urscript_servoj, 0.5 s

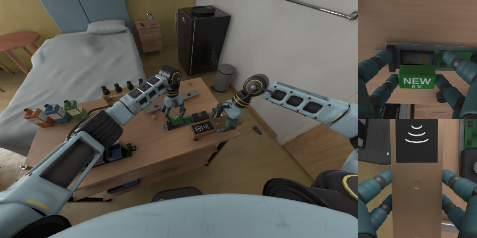R joints 62 75 -71 117 -81 75 -152, 396 -235 98, -7 37 -93, 98 18 0, 52, tips 19 -34 130, 19 34 131, -19 33 131, -19 -34 131. L joints 66 -4 -64 55 -118 100 -25, 501 -42 65, -14 -3 -99, 22 -98 0, 61, tips 19 39 131, 19 -39 131, -19 -31 134, -19 31 134. Torso joints 679. Base. Camera 125 -13 568, 57 -8 -82, -14 -99 0
servoj([1.0817, 1.3011, -1.2352, 2.0374, -1.4094, 1.3148, -2.6583]) # right
rq_move(137) # right
set_thumb([0.019, -0.034, 0.130]) # right
set_index([0.019, 0.034, 0.131]) # right
set_middle([-0.019, 0.033, 0.131]) # right
set_ring([-0.019, -0.034, 0.131]) # right
servoj([1.1497, -0.0745, -1.1253, 0.9581, -2.0574, 1.7406, -0.4279]) # left
rq_move(115) # left
set_thumb([0.019, 0.039, 0.131]) # left
set_index([0.019, -0.039, 0.131]) # left
set_middle([-0.019, -0.031, 0.134]) # left
set_ring([-0.019, 0.031, 0.134]) # left
set_torso([0.679])
set_base([0.000, 0.000, 0.0000])

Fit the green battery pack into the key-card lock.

servoj([1.0815, 1.3021, -1.2347, 2.0371, -1.4075, 1.3143, -2.6600]) # right
rq_move(171) # right
set_thumb([0.018, -0.013, 0.125]) # right
set_index([0.020, 0.001, 0.120]) # right
set_middle([-0.018, 0.000, 0.119]) # right
set_ring([-0.018, -0.001, 0.121]) # right
servoj([1.1314, -0.0942, -1.1516, 0.9008, -2.0681, 1.6931, -0.4792]) # left
set_middle([-0.019, -0.016, 0.132]) # left
set_ring([-0.019, 0.016, 0.132]) # left
set_base([0.000, 0.000, -0.0001])
